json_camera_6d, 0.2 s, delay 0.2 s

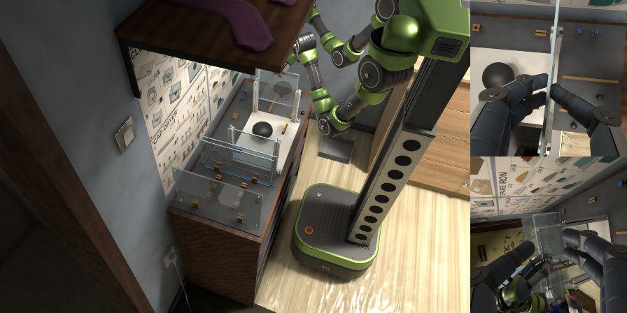R 209 -611 1731, -63 77 -9, 22 30 93, 30, tips 0 -24 145, 12 23 147, -12 23 146. L 203 -389 1641, -45 51 73, 34 -66 67, 0, tips 0 8 144, 12 -6 146, -12 -6 146. Base. Camera 2105, 0 -65 -76
{"right": {"position": [0.209, -0.611, 1.731], "rotation": [-0.744, -0.563, 0.360, 0.224, 0.296, 0.928], "gripper": 0.030, "thumb": [0.000, -0.024, 0.145], "index": [0.012, 0.023, 0.147], "middle": [-0.012, 0.023, 0.146]}, "left": {"position": [0.203, -0.389, 1.641], "rotation": [-0.824, -0.553, -0.121, 0.341, -0.655, 0.674], "gripper": 0.000, "thumb": [0.000, 0.008, 0.144], "index": [0.012, -0.006, 0.146], "middle": [-0.012, -0.006, 0.146]}, "base": [0.000, 0.000, 0.000]}

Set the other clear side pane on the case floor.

{"right": {"position": [0.209, -0.611, 1.731], "rotation": [-0.744, -0.564, 0.359, 0.224, 0.296, 0.928], "gripper": 0.030, "thumb": [0.000, -0.024, 0.145], "index": [0.012, 0.023, 0.147], "middle": [-0.012, 0.022, 0.146]}, "left": {"position": [0.204, -0.338, 1.700], "rotation": [-0.823, -0.554, -0.122, 0.342, -0.657, 0.672], "gripper": 0.000, "thumb": [0.000, -0.011, 0.135], "index": [0.012, 0.013, 0.135], "middle": [-0.012, 0.014, 0.135]}, "base": [0.000, 0.000, 0.000]}
